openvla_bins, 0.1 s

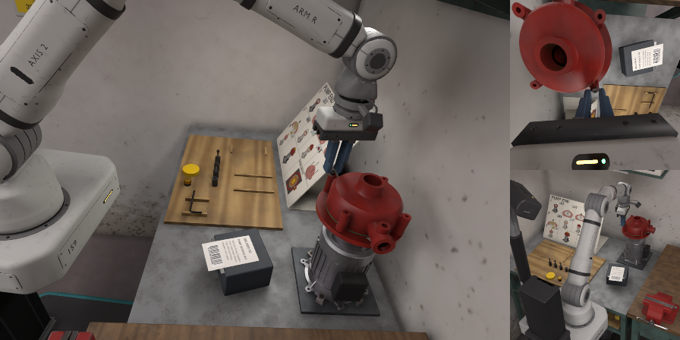R 161 -8 634, -11 81 58, -98 2 -20, 13. Base. Camera 637, 11 -81 -58

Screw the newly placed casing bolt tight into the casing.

127 128 127 133 91 102 31 128 128 128
